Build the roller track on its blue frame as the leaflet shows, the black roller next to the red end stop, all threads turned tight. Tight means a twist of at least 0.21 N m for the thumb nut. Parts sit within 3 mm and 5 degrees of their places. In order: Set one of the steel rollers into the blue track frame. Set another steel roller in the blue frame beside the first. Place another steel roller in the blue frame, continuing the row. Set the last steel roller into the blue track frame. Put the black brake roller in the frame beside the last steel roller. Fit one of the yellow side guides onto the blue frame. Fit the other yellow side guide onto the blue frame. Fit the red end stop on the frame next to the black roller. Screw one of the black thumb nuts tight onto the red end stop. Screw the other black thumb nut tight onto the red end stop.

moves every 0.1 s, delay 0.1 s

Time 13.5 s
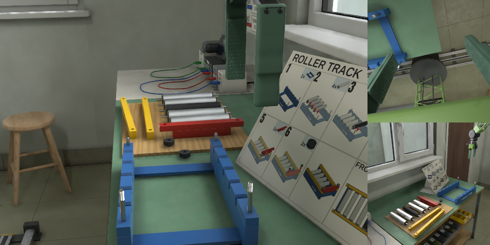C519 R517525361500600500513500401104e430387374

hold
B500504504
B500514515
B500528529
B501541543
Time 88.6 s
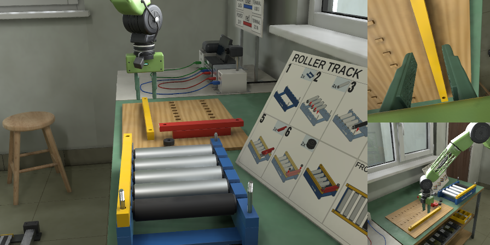C519 R471591569500600500401500487039e423445505

R500530500
R500523500
R500516500
R500508500
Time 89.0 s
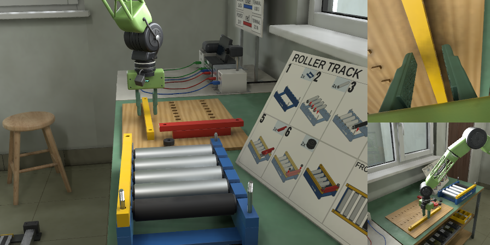C519 R471602569500600500401500487039e425452508

hold
hold
R500500500500500500462
hold
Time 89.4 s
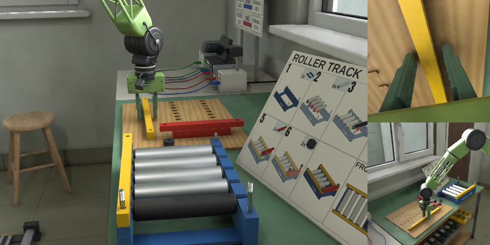C519 R471604569500600500401500487039e426453508

hold
hold
hold
hold
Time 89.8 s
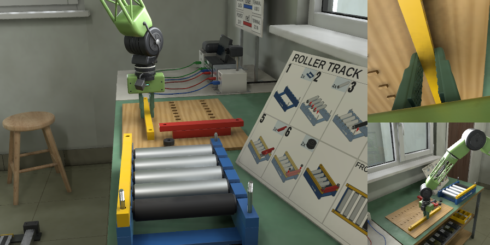C519 R471604569500600500401500487019e426453508

hold
hold
R500489500
R501477499
R502463494
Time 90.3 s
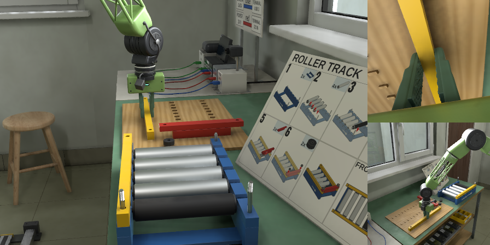C519 R471601569500600500401500487018e425449507

R505457487500499500500
R509455479500498500500
R512460470500497500500
R516469463499497501500
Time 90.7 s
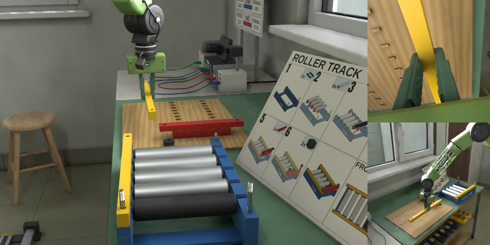C519 R474583562500600501401501485018e424435497

R518475459499497501500
R519482456500497500500
R519486454500496500500
R520489453499496500500
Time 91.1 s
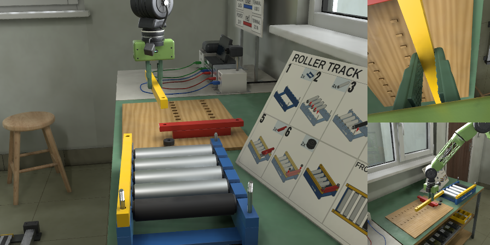C519 R481574544500600501402500480018e428425484

R520493454499496500500
R517496459500497500500
R514498465500497500500
R511499475
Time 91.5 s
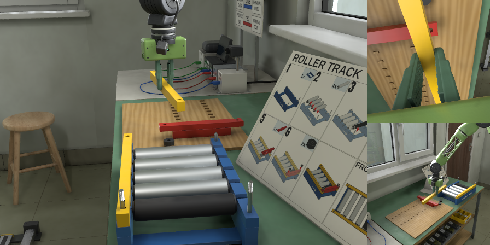C519 R489571526500600501403500475018e433421474

R507499484
R504499492500499500500
hold
hold
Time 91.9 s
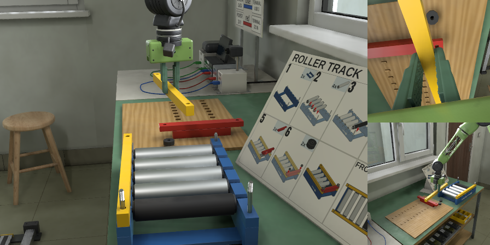C519 R491571519500600500404500472018e434420471

hold
hold
B499499499
B495492489
B489481472
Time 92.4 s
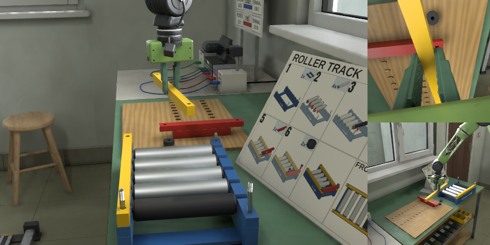C519 R492571519500600500404500473018e435420469

B482470455
B480465446
B482465449
B488473462
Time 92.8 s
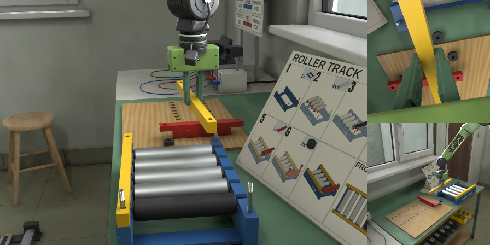C519 R511571480500600501401500486018e450420436

R499499501 B494486481
hold
hold
hold
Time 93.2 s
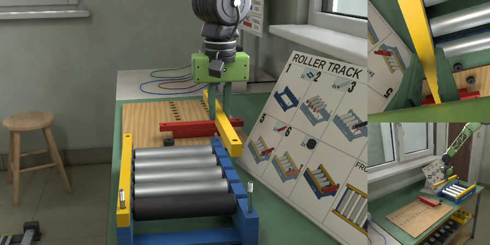C519 R518571465500600501400500491018e452420428

hold
hold
hold
R502500491
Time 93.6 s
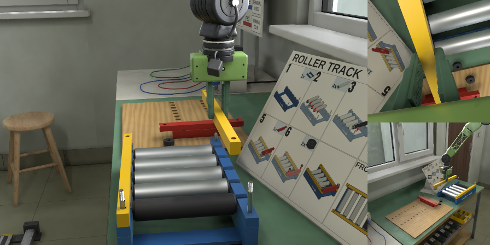C519 R518571465500600500400500491018e452420428

R504500481
R507500469
R508501463
R508502464
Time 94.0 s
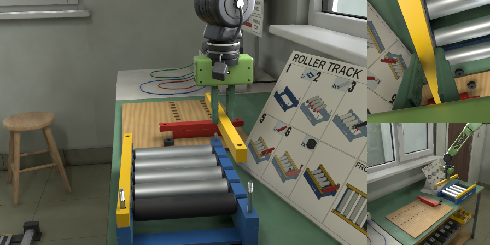C519 R520571454500600501400500491018e455418421

R506504469499500500500
R504506480
R502508490
R501505497
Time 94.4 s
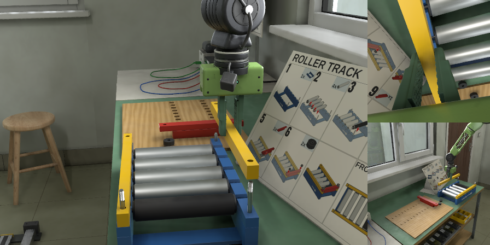C519 R522574444500600500400500491018e458419416

hold
R500499500
hold
hold
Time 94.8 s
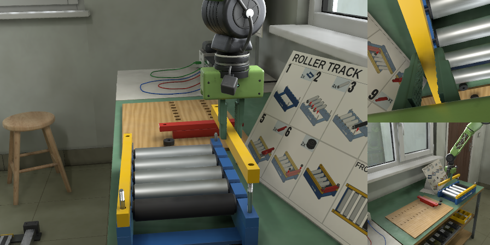C519 R522574444500600500400500491018e458419416

hold
R500499501
hold
R500499501
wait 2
R500501500
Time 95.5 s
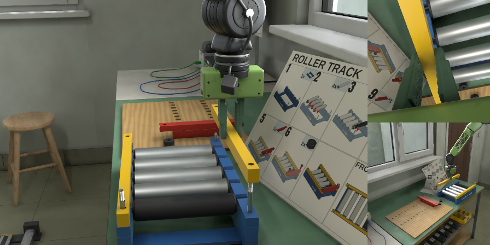C519 R522574445500600500400500491018e458419416

R500502500
R500504500
R500505500
R500507500
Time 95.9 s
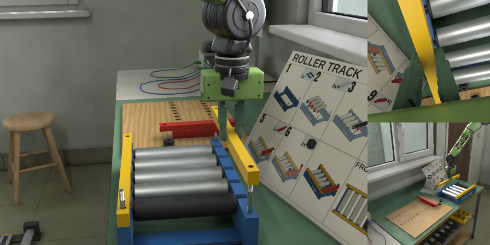C519 R522576445500600500400500491018e459420416

R500506500
R500503500
R500501500
hold
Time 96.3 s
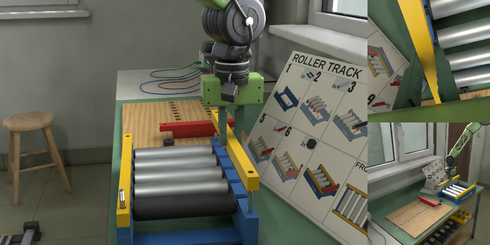C519 R522578445500600500400500491018e460422417

hold
R500504499
R500508499500499500500
R500513499
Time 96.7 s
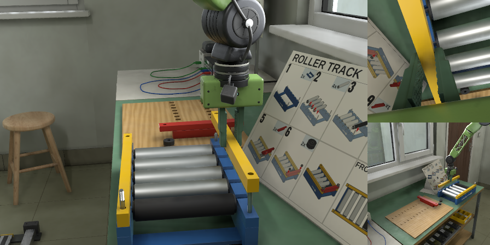C519 R522580444500600500401500490018e461423417

R500514499
R500517500
R500517500
R500515500
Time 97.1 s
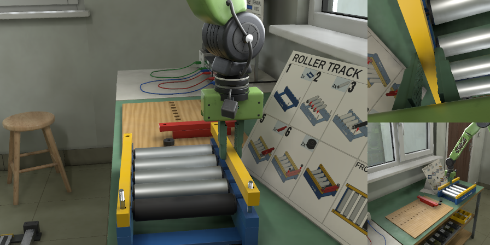C519 R522587444500600500401500490018e464427418

R500512500
R500506500
R500502500500500500511
hold
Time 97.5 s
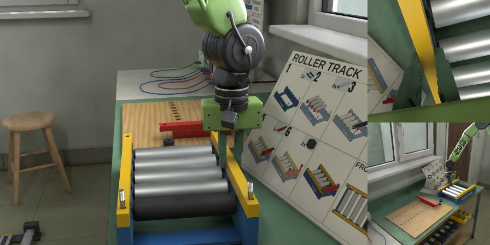C519 R522590444500600500401500490019e465429419

hold
hold
hold
hold
R500488500
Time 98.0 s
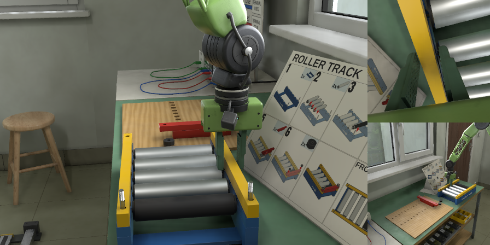C519 R522590444500600500401500490030e465429419

R500477502500499500500
R498467513500493499500
R496468526500486500500
R495473540500480500500
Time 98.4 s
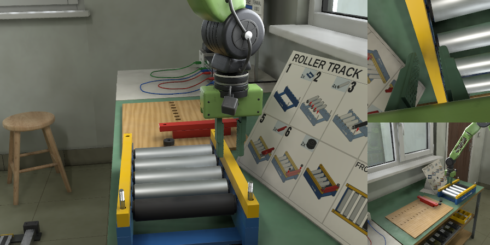C519 R522580448500600500401500483030e459422420

R495482546500476500516
R494490551500473500500
R493493552500472500500
R493496552500473500500
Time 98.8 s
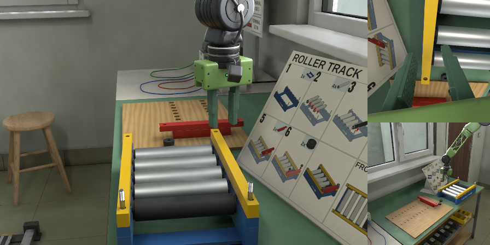C519 R519573468500600500414500449046e453422431

R494499552500473500500
R494500552500473500500
R493500552500473500500
R493501552500472500500
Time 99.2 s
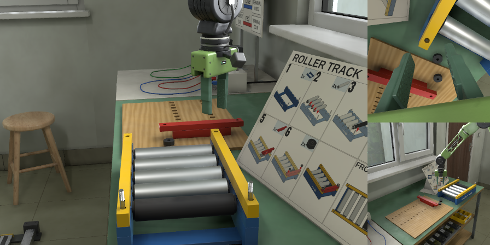C519 R517572490500600500441500419046e449428444

R494503552501472500500
R494505552501473500500
R494508552500473500500
R494512551500474500500
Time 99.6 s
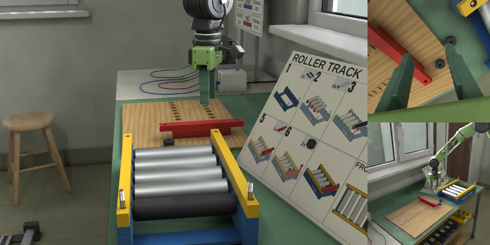C519 R514573512500600500478500402046e447436457

R494516547501476500500
R496523535501481500500
R497527523500488500500
R499525511500495500500
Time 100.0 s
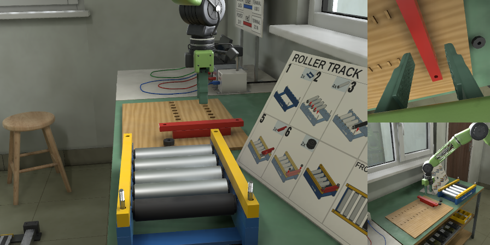C519 R512581530500600500510500401046e446448468

R499517503
R499509500
R500503500
hold
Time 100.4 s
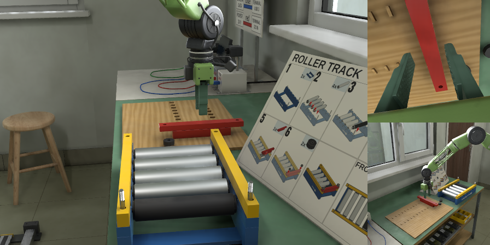C519 R512588531500600500513500401046e447452469

hold
R500508500500499500500
R500518499
R500525499
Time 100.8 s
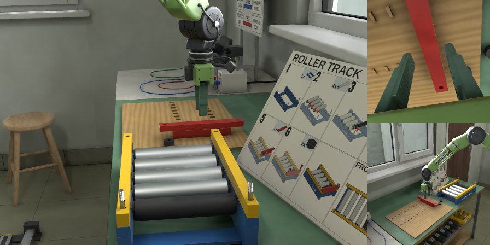C519 R512590531500600500513500401046e448454470

R500525500
R500521500
R500514500
R500506500
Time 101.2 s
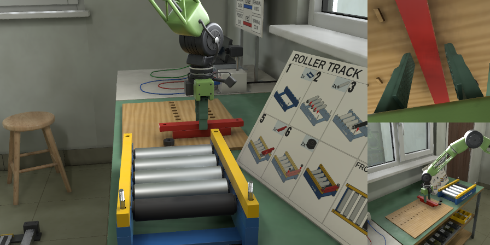C519 R512599531500600500513500401046e450459472

hold
hold
R500500500500500500460
R500500500500500500460
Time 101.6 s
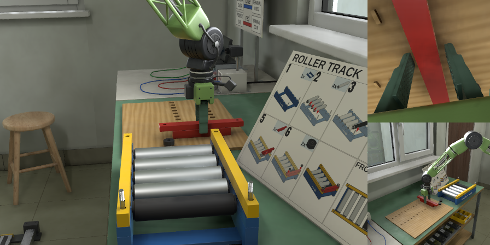C519 R512600531500600500513500401046e450460472

R500500500500500500460
R500500500500500500465
R500500500
hold
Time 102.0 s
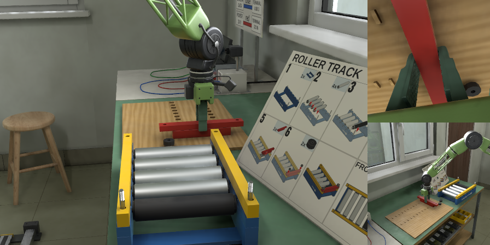C519 R512600531500600500513500401028e450460472

hold
hold
R500488499
R500474499
R499458495
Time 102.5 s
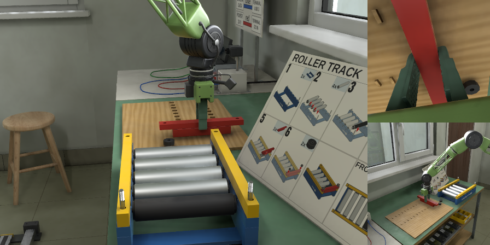C519 R512596531500600500513500401028e449456471

R499451489
R498450479
R498454470
R497465460500501500500
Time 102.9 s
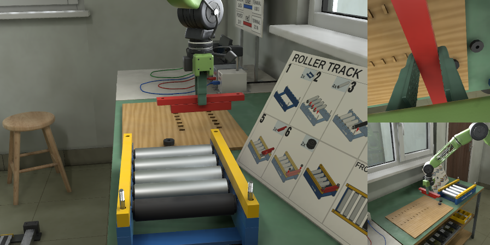C519 R511576523500600500513500401028e445440462

R497474454
R496484454
R497490459
R497496469
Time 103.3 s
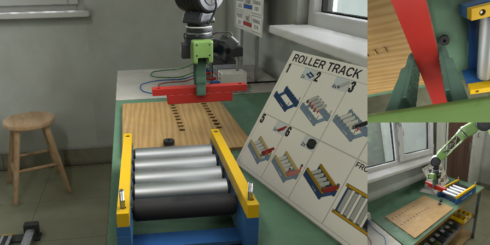C519 R509568504500600501513500401028e443426450

R498498479
R499499490
hold
hold
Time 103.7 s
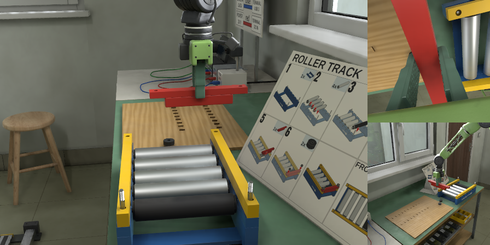C519 R509567499500600500513500401028e444424447

hold
R499500488
R498500475
R497499460500501500500
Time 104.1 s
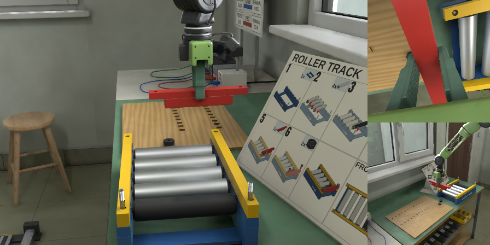C519 R508568494500600500513500401028e444422444

R496499450
R496499445
R496498445
R495499445
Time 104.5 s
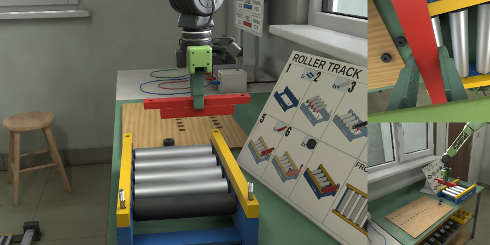C519 R507568472500600500512500401028e445415432

R495499445500501501500
R495500445
R496500445
R495500445
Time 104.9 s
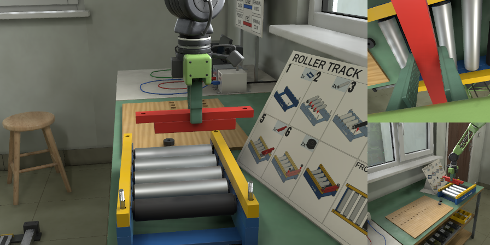C519 R505568448500600501511501401028e447409418

R495501445
R496502446499501500500
R496503445
R495505445
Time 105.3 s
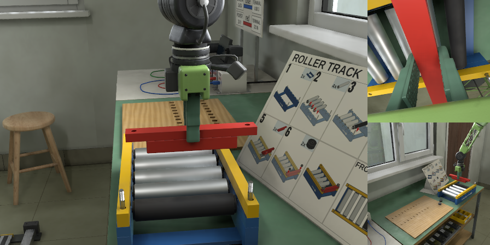C519 R503569425500600500510500401028e449405404

R495507447
R496509453
R497512461
R498514475
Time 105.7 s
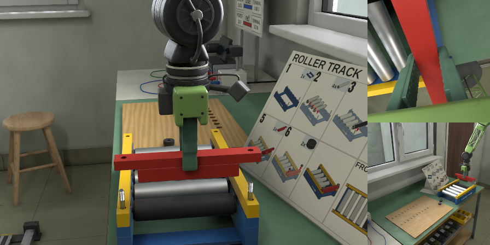C519 R501573405500600500510500401028e453406392

R499513489
R500509497
hold
hold
